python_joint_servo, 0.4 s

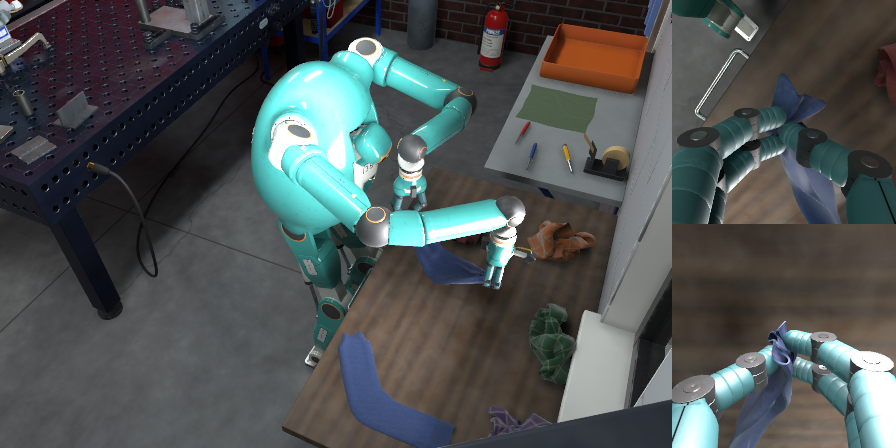R joints 79 48 -60 68 82 -92 125, 572 -240 937, 1 0 -100, -1 -100 0, 0, tips 0 -8 143, 12 8 145, -12 9 145. L joints 86 14 -68 104 -100 97 139, 293 -95 935, 0 0 -100, 82 57 0, 0, tips 0 5 142, 12 -7 145, -12 -6 144. Torso joints 487. Base. Camera 650 -1245 2078, -33 64 -70, 91 42 -4
right.servo_j([1.375, 0.834, -1.051, 1.187, 1.426, -1.614, 2.186])
right.gripper.move(0.000)
right.move_thumb(0.000, -0.008, 0.143)
right.move_index(0.012, 0.008, 0.145)
right.move_middle(-0.012, 0.009, 0.145)
left.servo_j([1.507, 0.248, -1.192, 1.817, -1.745, 1.700, 2.433])
left.gripper.move(0.000)
left.move_thumb(0.000, 0.005, 0.142)
left.move_index(0.012, -0.007, 0.145)
left.move_middle(-0.012, -0.006, 0.144)
torso.move(0.487)
base.move(0.000, 0.000, 0.000)

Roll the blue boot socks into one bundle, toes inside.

right.servo_j([1.374, 0.836, -1.050, 1.190, 1.427, -1.614, 2.187])
right.move_thumb(0.000, 0.009, 0.133)
right.move_index(0.012, -0.007, 0.138)
right.move_middle(-0.012, -0.006, 0.138)
left.servo_j([1.507, 0.247, -1.192, 1.818, -1.744, 1.701, 2.434])
left.move_thumb(0.000, -0.011, 0.133)
left.move_index(0.012, 0.008, 0.138)
left.move_middle(-0.012, 0.006, 0.138)
base.move(-0.001, -0.054, -0.001)
